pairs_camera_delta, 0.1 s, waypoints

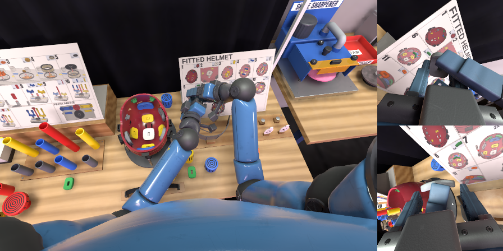R 35 -117 739, -57 -5 82, 80 18 57, 72. L 33 -124 749, 16 -76 63, 58 -44 -68, 39. Base. Head -8 61. Camera 805, 0 -48 -88

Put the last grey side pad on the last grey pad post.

R: position x=-3 y=+0 z=+2 rotation rx=+0.4 ry=+0.8 rz=+0.2 grip=-40 | L: position x=+1 y=+0 z=+0 rotation rx=-0.1 ry=+0.1 rz=-0.3 grip=-10 | base forward=+0 left=+0 turn_left=+0.0 | head pan=+0.9 tilt=-0.3
